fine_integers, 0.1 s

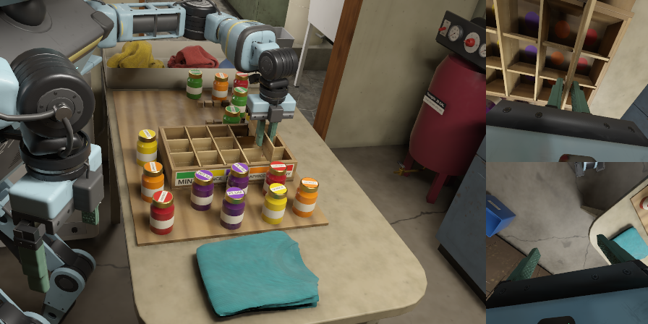R 379 -324 1040, 0 0 -100, 0 100 0, 110. L 543 324 865, 0 0 -100, 87 49 1, 17. Base. Camera 624 -697 1470, -10 83 -55, 97 21 13
37918,-32379,103960,-4,31408,5,11000,54336,32408,86508,15804,27130,99,1723,0,0,0

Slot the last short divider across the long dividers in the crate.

37904,-32366,103967,-5,31407,-1,11000,53289,34266,86751,15659,27137,23,1723,-10,3,0
